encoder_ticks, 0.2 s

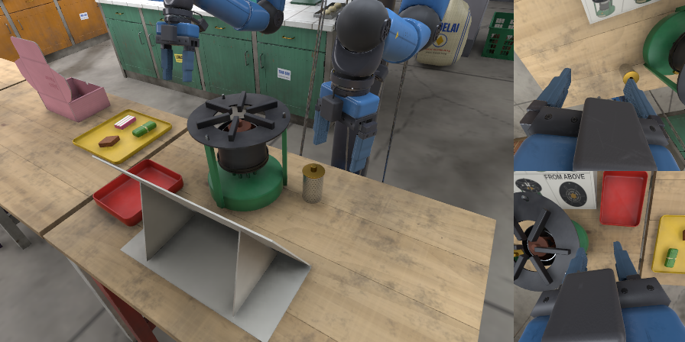R joints 15 7 118 11 -103 -21, 520 -294 303, 40 8 -91, 18 -98 0, 48. L joints -6 23 91 2 -108 -21, 576 159 258, 8 -4 -100, -46 -89 0, 94. Torso joints 845. Base. Camera 1068 314 639, -62 -44 -65, -53 85 -7
2221,2131,3390,2169,874,1807,48,1983,2306,3081,2069,815,1811,94,845,0,0,2048

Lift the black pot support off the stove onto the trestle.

2290,2090,3431,2228,904,1738,36,1919,2319,3076,2081,818,1783,94,845,0,0,2048
